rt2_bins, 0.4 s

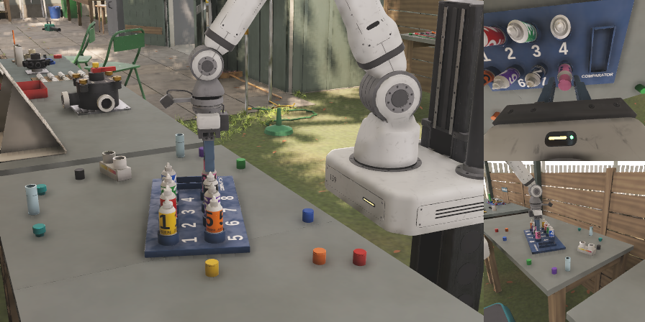R 462 -87 941, -1 0 -100, -26 -97 0, 36. Base. Camera 857 1158 1383, -34 -89 -32, -93 36 -1

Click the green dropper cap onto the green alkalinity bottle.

0 125 125 151 128 128 128 153 128 128 128
